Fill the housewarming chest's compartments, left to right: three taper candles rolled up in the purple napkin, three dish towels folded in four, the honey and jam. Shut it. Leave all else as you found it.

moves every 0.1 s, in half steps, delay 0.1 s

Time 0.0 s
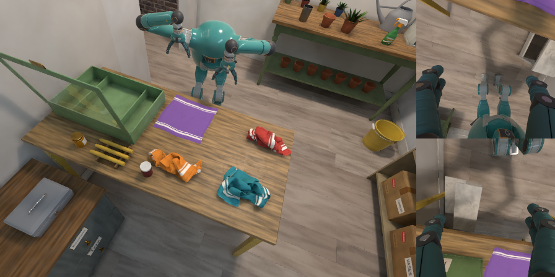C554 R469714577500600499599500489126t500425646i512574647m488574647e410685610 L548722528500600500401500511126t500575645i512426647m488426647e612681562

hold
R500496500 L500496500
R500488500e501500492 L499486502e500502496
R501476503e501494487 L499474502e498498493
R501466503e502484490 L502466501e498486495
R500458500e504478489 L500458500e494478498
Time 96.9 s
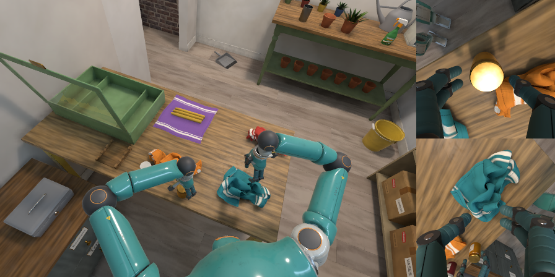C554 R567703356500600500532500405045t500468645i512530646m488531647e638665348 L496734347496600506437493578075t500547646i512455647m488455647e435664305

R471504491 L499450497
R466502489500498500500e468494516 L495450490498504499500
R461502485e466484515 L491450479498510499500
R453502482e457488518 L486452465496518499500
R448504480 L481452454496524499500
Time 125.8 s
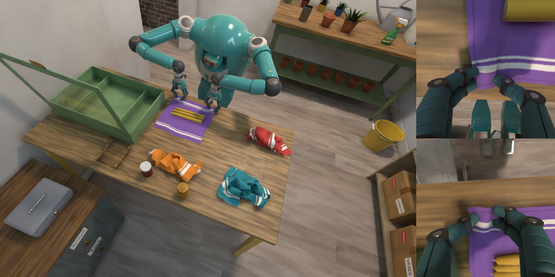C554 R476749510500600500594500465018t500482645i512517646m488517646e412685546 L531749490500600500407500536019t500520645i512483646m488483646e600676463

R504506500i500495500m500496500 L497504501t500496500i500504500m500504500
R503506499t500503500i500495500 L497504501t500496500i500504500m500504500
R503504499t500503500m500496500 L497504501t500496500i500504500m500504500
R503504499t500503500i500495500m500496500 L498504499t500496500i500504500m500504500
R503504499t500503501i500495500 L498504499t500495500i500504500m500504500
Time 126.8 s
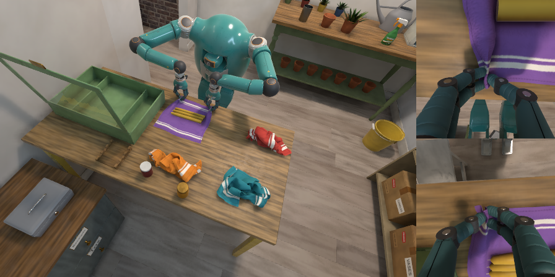C554 R478749509500600500594500465000t500493645i512508647m488507647e413686545 L529749491500600500407500536000t500510646i512494646m488494646e597677463

Rt500505500i500499499m500495500 L503506499t500501499i500505500m500505500
Rt500503499m500494499 Lt500495498i500502499m500502499
Rt500509495i500491496m500492496 Lt500486495i500507496m500507496
Rt500517491i500484494m500486493 L500506500500500500500t500478490i500512493m500512493
Rt500522487i500480491m500482490 Lt500477488i500515492m500515492
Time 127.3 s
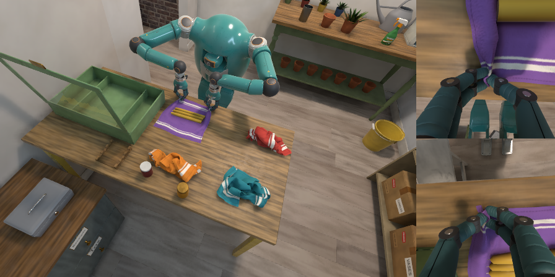C554 R478749509500600500594500465000t500494646i512507647m488506647e413686545 L529749491500600500407500536000t500510645i512496646m488497646e597677463

hold
L504504500
hold
R498500499 L503498499
R496492499 L501490496
R498484495 L498482493
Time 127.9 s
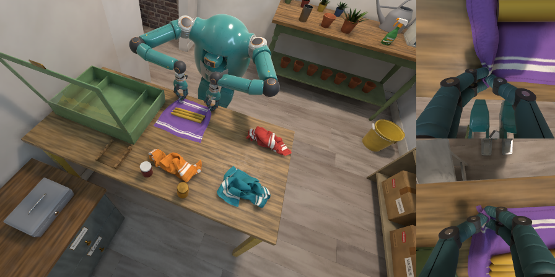C554 R478749509500600500594500465000t500495646i512506647m488505647e413686545 L529749491500600500407500536000t500508645i512496646m488498646e598677463

R498478495 L498478493
R498478495 L498478493
R498478495 L498478495
R498484495 L499484497
hold
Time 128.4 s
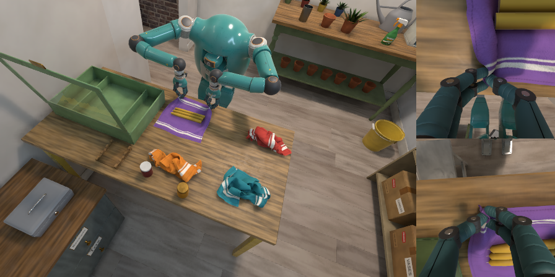C554 R477743507500600500594500465000t500495646i512506647m488505647e413683544 L528743489500600500407500536000t500508645i512497646m488498646e598673463

L500498500
hold
hold
R498500499 L501500498
R495490492505500498500 L499490491507500498500
R490478481513500494500 L496478481513500494500
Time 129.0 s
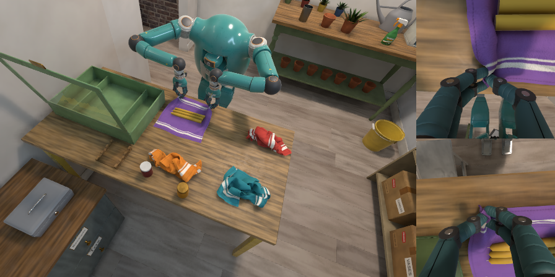C554 R477742507500600501594500465000t500495646i512506647m488505647e413682544 L529742489500600501407500536000t500508645i512497646m488498646e598673463

R486474475515500493500 L496474477515500493500
R486476475517500496500 L496476477515500493500
R488476476517500496500 L495476474515500495500
R487478473515500495500 L496478473515500495500
R485482473515500495500 L494482470515500493500
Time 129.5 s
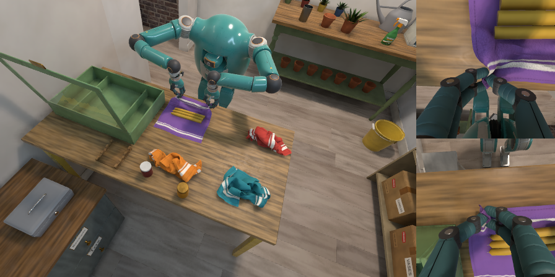C554 R474735501506599515593500464000t500495646i512506647m488506647e415680541 L527735483505599515407499536000t500509645i512497646m488498646e598670463

R485484471515500495500 L492484469515500493500
R484486468515500495500 L491486469515500493500
R484488468515500495500 L491488467514500492500
R484494468517500496500 L491492467514500492500
R486498469516500498500 L489496466513500494500
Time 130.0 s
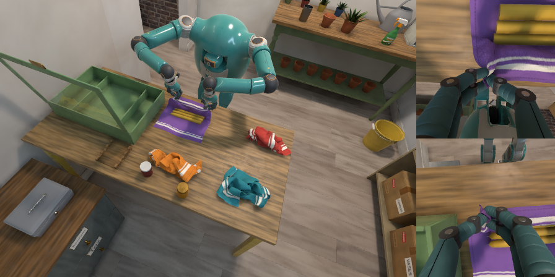C554 R470731493512595528593499464000t500495646i512506647m488506647e418679536 L524731475510595529407499536000t500509645i512497646m488498646e594671463

R485502466514500497500e527496470 L490502464515500493500
R485504466515500495500e527488470 L490506464515500493500
R485510466515500495500e529488468 L489510466514500492500
R486514469516500498500e534496468 L491514467514500492500
R486516469514498497500e538498467 L491516467513500494500
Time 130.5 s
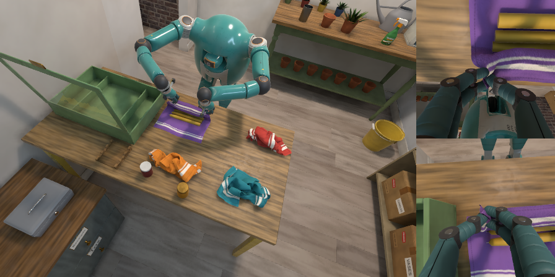C554 R467732484517589541593499464000t500495646i512506647m488506647e426678528 L521732467515590542407499535000t500509645i512497646m488498646e585674463

R485520471514498497500e540498468 L492520469513500494500
R485524473511500498500e539506470 L492524469511500494500
R487528473511500498500e543516472 L494528472511500494500
R488528474510500497500e547520471 L493528474508500495500
R489528479510500497500 L494530476508502495500
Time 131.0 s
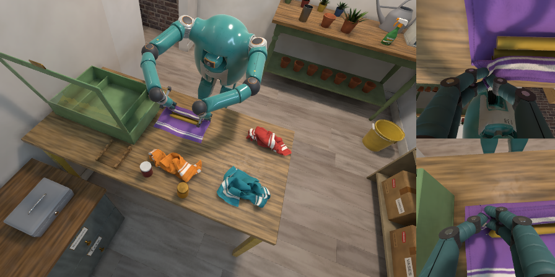C554 R464737477521583552593499464000t500495645i512506647m488506647e436679519 L518737459519583553406499535000t500509645i512497646m488498646e573679465

R492520488506500500500 L498518484
L502510494
hold
hold
R493500495 L501500492
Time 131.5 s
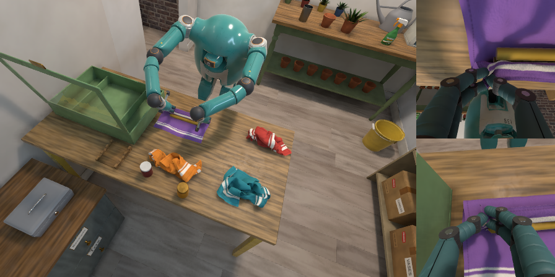C554 R464740475522581555593499464000t500495645i512506647m488506647e443682516 L517740457520581555407499536000t500509645i512497646m488498646e566682467

R492500488 L497500486
R491498486499500504500 L496498483498500499500
R492498486497498503500 L498498484496500499500
R493500491 L500498489
hold
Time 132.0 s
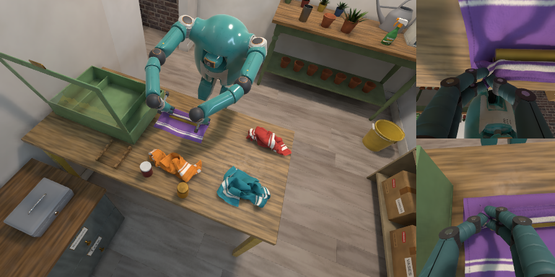C554 R462739471521582554593499464000t500495645i512506647m488506647e447682514 L516739454520582554407499536000t500509645i512497646m488498646e562681468

hold
hold
R497500501t500518489i500484492m500485492 L505502498498500499500t500482490i500512493m500510494
R496498500t500503495i500497496m500498496 L506500496t500495496i500499498m500498498
R496498500499500502500t500487499i500512499m500512499 L506500496t500510500i500486500m500484501
Rt500481501i500516500m500517500 L506500496498500499500t500516501i500481501m500480502
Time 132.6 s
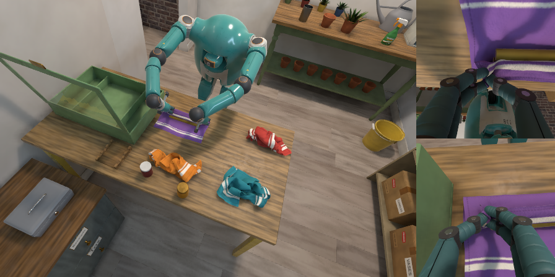C554 R462739471521582554594499465000t500495645i512507647m488506647e448681513 L516739453520582554407499536000t500509645i512496646m488497645e563681468

R496500500499500502500t500480502i500517501m500517501 L506500496t500516501i500481501m500480501
R498498499t500489501i500509500m500509500 L505498498498500499500t500509501i500490501m500490501
R500496500497500501500t500496500m500503500 L504498500498500499500t500503500
R500496500 L503496499497500501500
R498488499495500502500t500501500 L501486496495500502500m500501500
